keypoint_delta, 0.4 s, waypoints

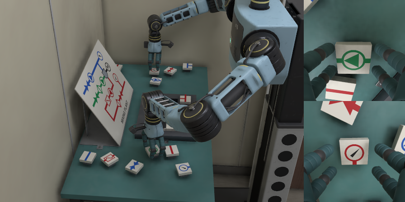R 9 961 1755, 0 100 -1, -12 -1 -99, 54, tips 19 -35 131, 19 35 131, -19 34 131, -19 -35 131. L -2 991 1144, -1 100 -1, -35 0 94, 53, tips 18 35 131, 19 -34 131, -19 -35 131, -19 35 131. Base. Camera 1808, 0 56 83, 100 1 0

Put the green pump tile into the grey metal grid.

R499502502499499497499500506t500501499i500499499m500500500r500501500 L501501500497500504500500495t500500500i500500500m500500500r500500500 B500500500
